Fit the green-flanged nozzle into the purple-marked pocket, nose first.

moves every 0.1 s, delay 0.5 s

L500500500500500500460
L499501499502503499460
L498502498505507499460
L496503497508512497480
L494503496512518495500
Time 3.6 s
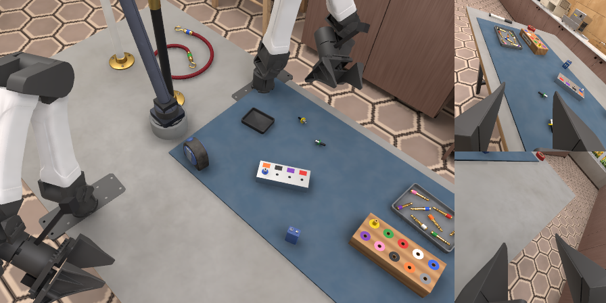C555 R448680304582546466502439421075 L581682419506531405407468484075

L490503495515522493500
L487503494516524492500
L485503494517525491500
L484503495517525490500
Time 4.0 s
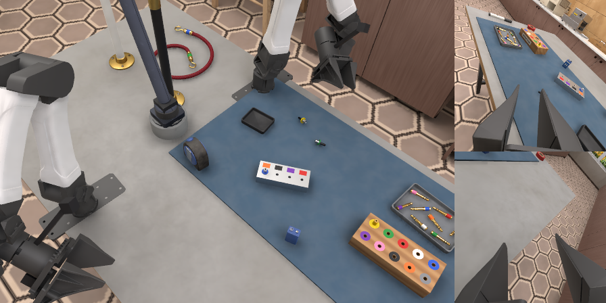C555 R448680304582546466502439421075 L581682419504531405406468485030

L485502495517524489500
L485502496517524488500
L486502496517523487500
L487503497516523487500
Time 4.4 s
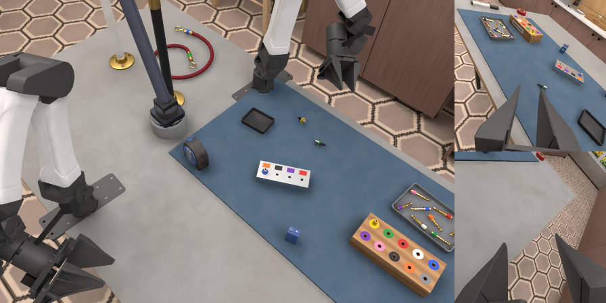C555 R448680304582546466502439421075 L580682417490542410403475499030

L488503497516523486500
L489504497516522486500
L490504497516522485500
L491504497516521485500
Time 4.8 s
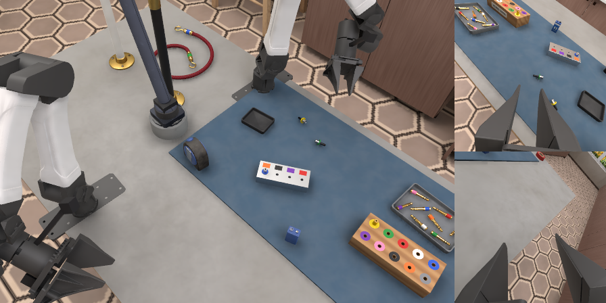C555 R448680304582546466502439421075 L577682415475555421403483519030

L494504496515520484500
L495505496515520483500
L497506496514520482500
L499506496513520480500
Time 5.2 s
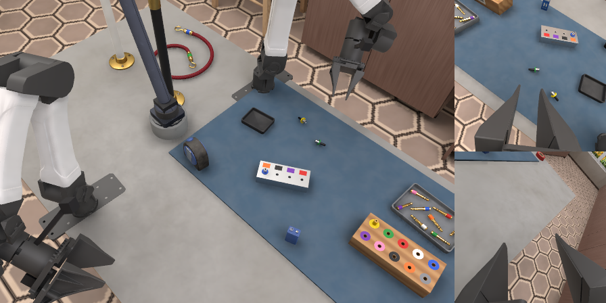C555 R448680304582546466502439421075 L573683413466568435408490538030

L500505495513519480500
L500505495512518479500
L501504494512518479500
L501504493511517479500
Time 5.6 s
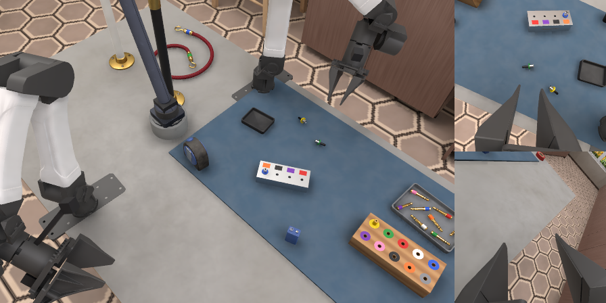C555 R448680304582546466502439421075 L569684411463579452417495556030

L501503492511517479500
L502503491510516478500
L501503492509516478500
L501503493509516478500
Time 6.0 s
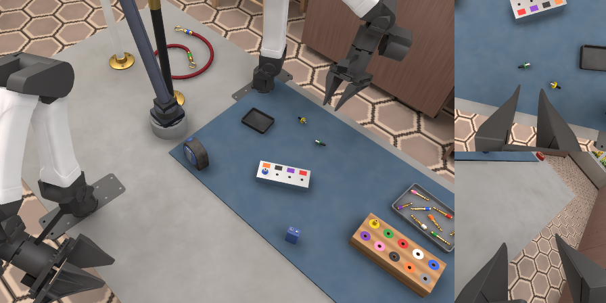C555 R448680304582546466502439421075 L566686409467589468430500572030

L500503494508516478500
L500504495508516478500
L499505496507516477500
L499507497507516477500
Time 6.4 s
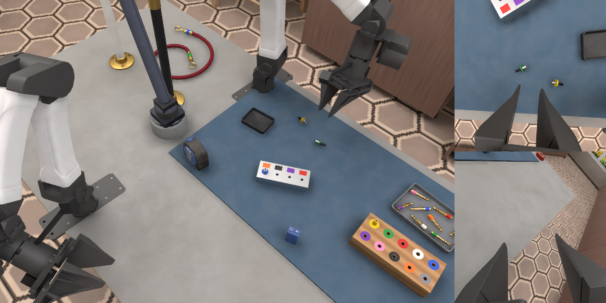C555 R448680304582546466502439421075 L564687406477596482446503584030

L499509498507517477500
L499509497507517477500
L501509496506517477500
L502507495504517476500
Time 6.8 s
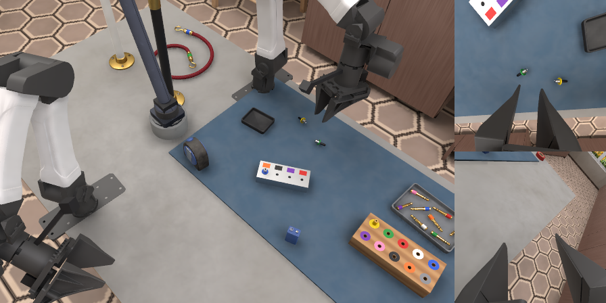C555 R448680304582546466502439421075 L561688404492599492463505593030

L503506495503516476500
L503505495502516475500
L504505495501516474500
L504505494500516474500
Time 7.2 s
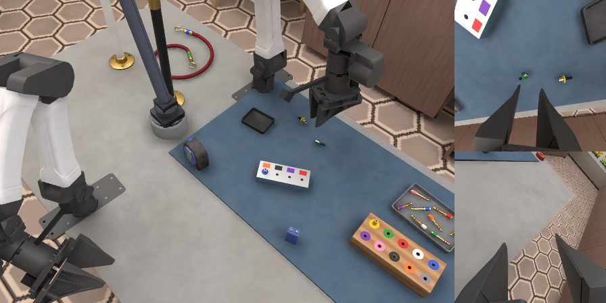C555 R448680304582546466502439421075 L559690402510600498482504598030

L506505494498515474500
L508504493497515473500
L510504492497514475500
L510503492497512477500
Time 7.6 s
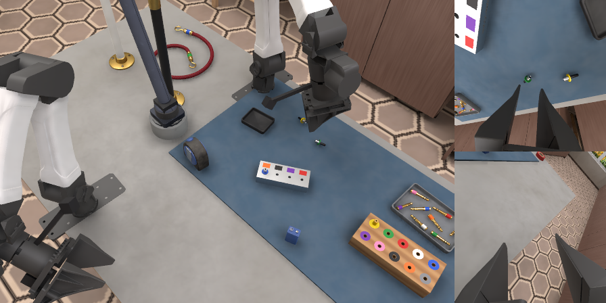C555 R448680304582546466502439421075 L557693401528596497501502600030

L511504493497508482500
L510507495498504488500
L510507497
L508505497
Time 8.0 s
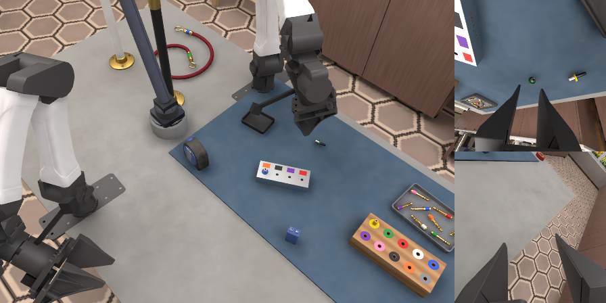C555 R448680304582546466502439421075 L556695399547588491518501598030

L506504498499500497500
hold
L503503500
hold
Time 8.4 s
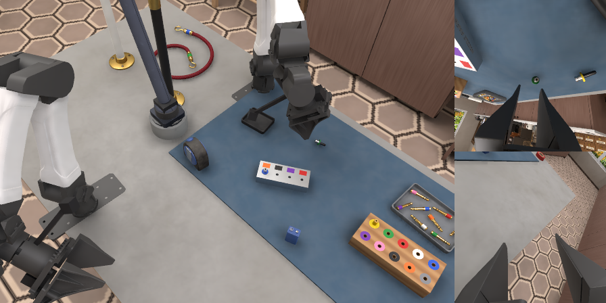C555 R448680304582546466502439421075 L557697398558580486526498597030

L503503503502500498495
L505504504502500499500
L508505506501501500500
L512509508501502501500
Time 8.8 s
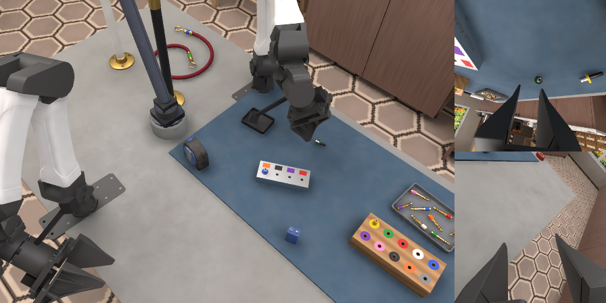C555 R448680304582546466502439421075 L558698397559579484526500597030

L515514511500504502500
L513518509499506503500
L509520504499507503500
L505518499499507502500
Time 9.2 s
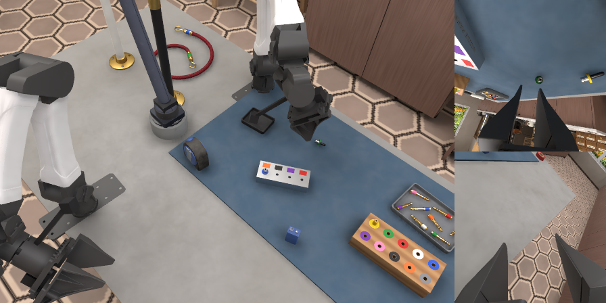C555 R448680304582546466502439421075 L558698397559579484526500597025

L502513495
L501509494
L501508496499503501500
hold
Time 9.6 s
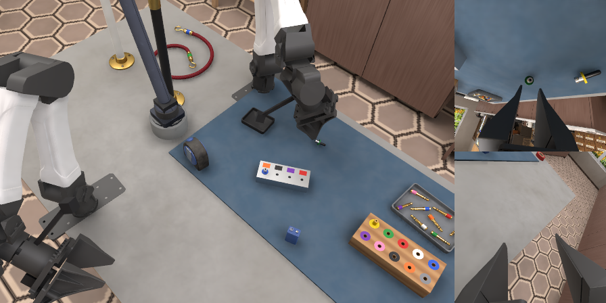C555 R448680304582546466502439421075 L563702401558580486526498597025

hold
hold
hold
hold
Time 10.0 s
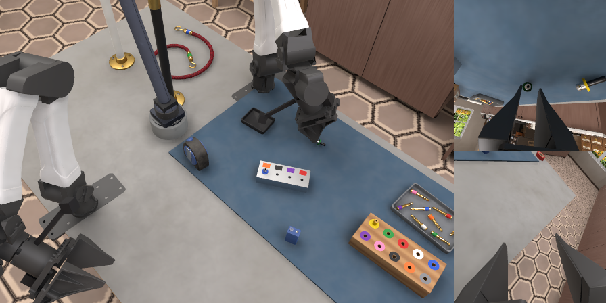C555 R448680304582546466502439421075 L564705401557580482530500595025

L500506501501500500500
L500507500500499499500
L500508500
L500508500501499499500
L500507501
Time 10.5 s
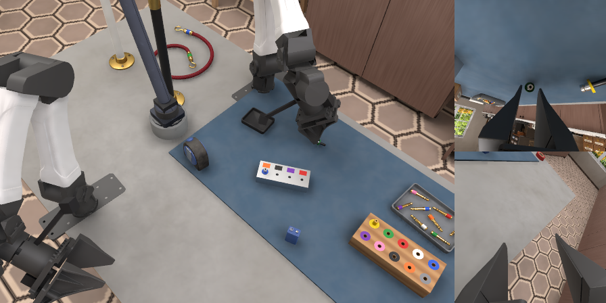C555 R448680304582546466502439421075 L564705400557580481531500595025

hold
hold
hold
L500503501500499499492
hold
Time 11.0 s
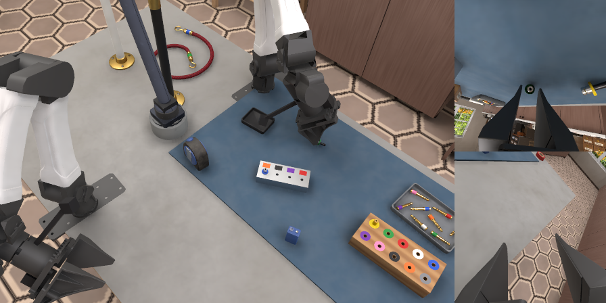C555 R448680304582546466502439421075 L564706399557580481531501595025

L500503502500499499493
hold
L500503502501500499496
hold
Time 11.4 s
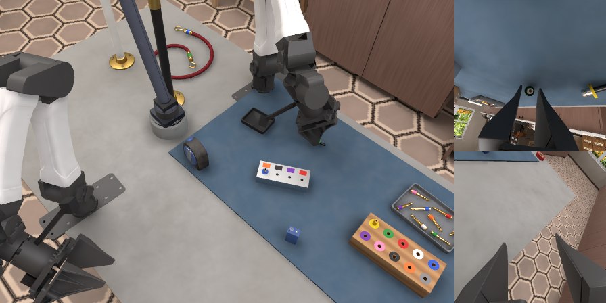C555 R448680304582546466502439421075 L564706399557580482531500595025

L500503502501500499497
hold
hold
L499495500499498501500
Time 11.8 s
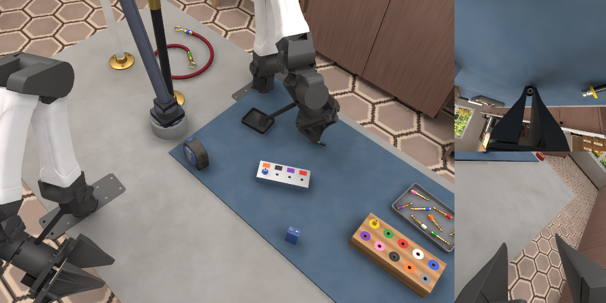C555 R448680304582546466502439421075 L564706399557580482531500595010

L498487498498497505500
L495481494496494511500
L493476490493492518500
L491473484491490522500
L487476484491489526500
L482479484493489528500
L479482485494488529500
L477484484495488529500
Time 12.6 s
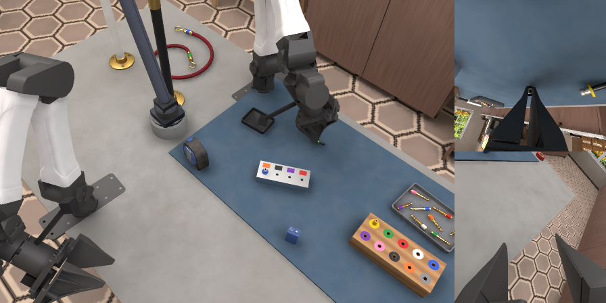C555 R448680304582546466502439421075 L563705400555582483529500596007

L476485483495487529500
L476486481495486529500
L476488481496485529500
L477488480496485528500
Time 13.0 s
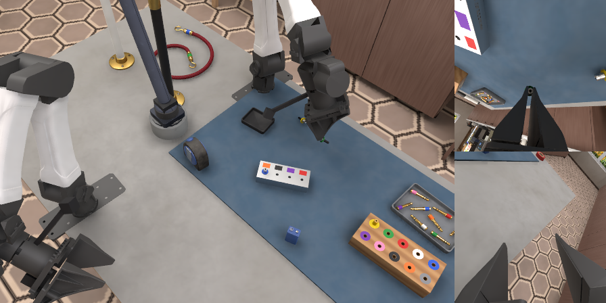C555 R448680304582546466502439421075 L563697394542588479518514597007

L478488480496484528500
L479488479497484528500
L480488478497483528500
L481489477497483528500
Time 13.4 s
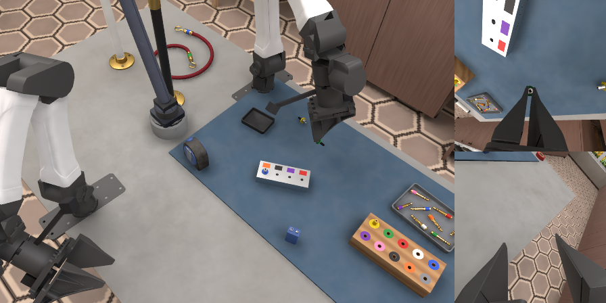C555 R448680304582546466502439421075 L559693389523595477504522597007

L482490477497483528500
L484491477497483527500
L485491476498483527500
L486493476498483527500
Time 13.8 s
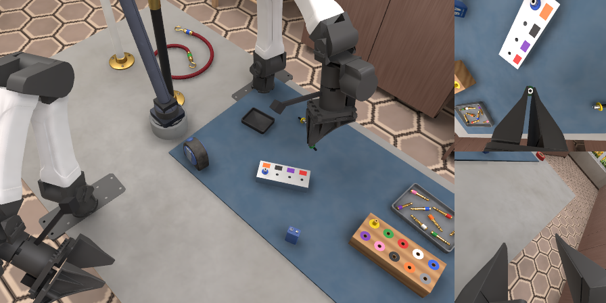C555 R448680304582546466502439421075 L554690384503597476486524596007

L486494477498483527500
L487498480498482528500
L488501483499482527500
L490504486499484525500
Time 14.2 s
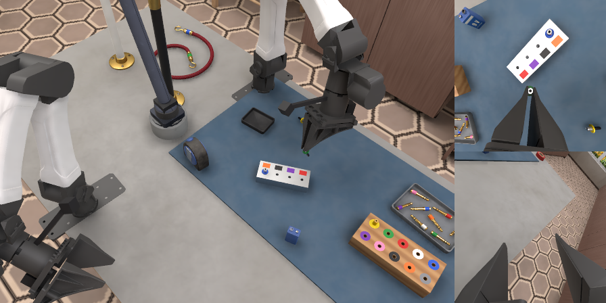C555 R448680304582546466502439421075 L549689379485595473468521592007

L491506491500487523500
L491507493500491517500
L492507493500495511500
L493506494
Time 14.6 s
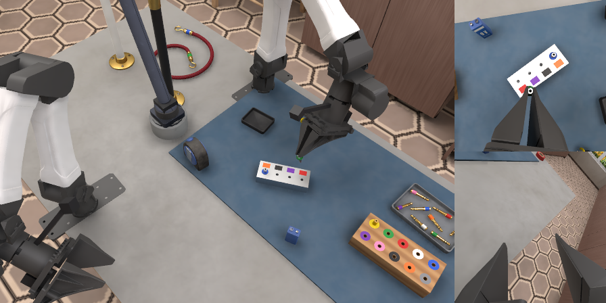C555 R448680304582546466502439421075 L545688374468590470452512587007

hold
L496505497
hold
hold
